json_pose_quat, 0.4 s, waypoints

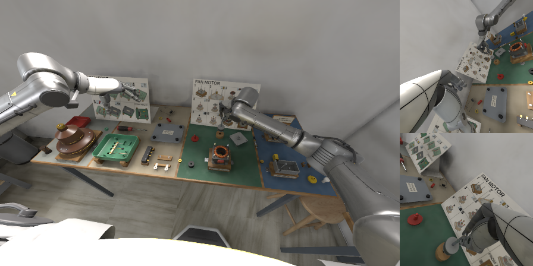R 713 -47 161, 3 2 -100, 86 50 3, 0, tips 17 42 134, 17 61 135, 7 48 70, -11 45 61. L 541 385 338, 26 8 -96, -71 69 -14, 104, tips 9 10 133, 25 -112 135, 7 -113 135, -11 -113 131. Base. Head 7 49. Camera 134 12 682, 65 8 -75, 13 -99 0
{"right": {"position": [0.713, -0.047, 0.161], "rotation": [0.008, 0.498, 0.867, 0.016], "gripper": 0.000, "thumb": [0.017, 0.042, 0.134], "index": [0.017, 0.061, 0.135], "middle": [0.007, 0.048, 0.070], "ring": [-0.011, 0.045, 0.061]}, "left": {"position": [0.541, 0.385, 0.338], "rotation": [0.137, -0.395, 0.908, -0.016], "gripper": 0.104, "thumb": [0.009, 0.010, 0.133], "index": [0.025, -0.112, 0.135], "middle": [0.007, -0.113, 0.135], "ring": [-0.011, -0.113, 0.131]}, "base": [0.000, 0.000, 0.000], "head": [0.129, 0.850]}

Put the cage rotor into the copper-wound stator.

{"right": {"position": [0.649, -0.048, 0.235], "rotation": [0.011, 0.500, 0.866, 0.014], "thumb": [0.018, 0.057, 0.129], "index": [0.019, 0.046, 0.130], "middle": [0.007, 0.049, 0.068]}, "left": {"rotation": [0.138, -0.395, 0.908, -0.016]}}
